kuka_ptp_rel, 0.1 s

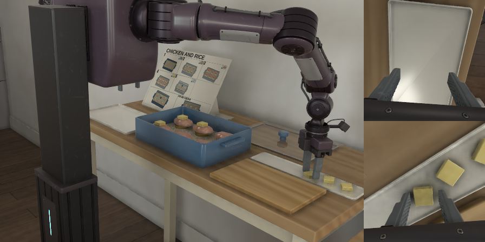R joints 89 60 -123 78 -56 6 -42, 474 -440 22, 0 0 -100, -47 -88 0, 44. L joints 118 78 -129 120 -77 -1 -141, 374 350 153, 0 0 -100, -100 1 0, 76. Torso joints 855. Base. Camera -621 -1003 560, 66 68 -31, 73 -69 2

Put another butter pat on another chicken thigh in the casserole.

R: PTP_REL {A1 -0.04, A2 -0.02, A3 0.00, A4 -0.05, A5 0.03, A6 0.02, A7 -0.02}
R: GRIP(29.0)
